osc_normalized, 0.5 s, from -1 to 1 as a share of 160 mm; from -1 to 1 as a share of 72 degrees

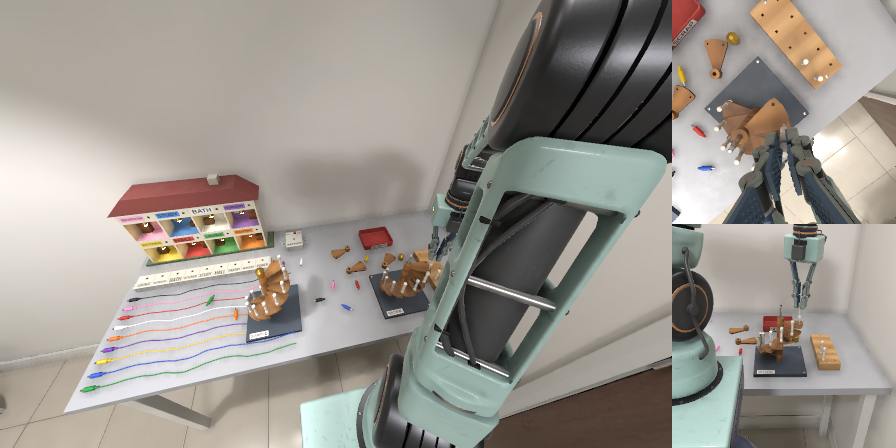R 357 -250 236, 0 0 -100, -45 -89 0, 8. Base. Camera 2 118 729, 73 -15 -67, -21 -98 0

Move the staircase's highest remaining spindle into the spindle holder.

[0.181, -0.203, -0.048, 0.000, 0.005, 0.001, 1.00, 0.000, 0.000, 0.000]
